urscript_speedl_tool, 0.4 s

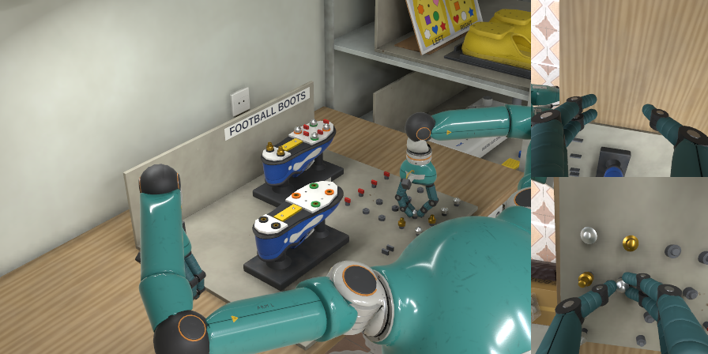R 326 1041 1589, 1 100 0, -86 1 50, 8, tips 0 -12 145, 12 12 146, -12 15 146. L -219 899 1138, 1 100 1, -82 0 58, 62, tips 0 40 145, 12 -39 146, -12 -39 147. Base. Camera 1076, -3 50 86, 100 5 0

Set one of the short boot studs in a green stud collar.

speedl(in_tool([0.001, 0.000, -0.032, 0.00, 0.00, 0.00]), a=5) # right
rq_move(255) # right
set_thumb([0.000, 0.000, 0.000]) # right
set_index([0.000, 0.000, 0.000]) # right
set_middle([0.000, 0.000, 0.000]) # right
speedl(in_tool([0.000, 0.000, 0.000, 0.00, 0.00, 0.00]), a=5) # left
rq_move(128) # left
set_thumb([0.000, 0.000, 0.000]) # left
set_index([0.000, 0.000, 0.000]) # left
set_middle([0.000, 0.000, 0.000]) # left
set_base([0.000, 0.000, 0.000])
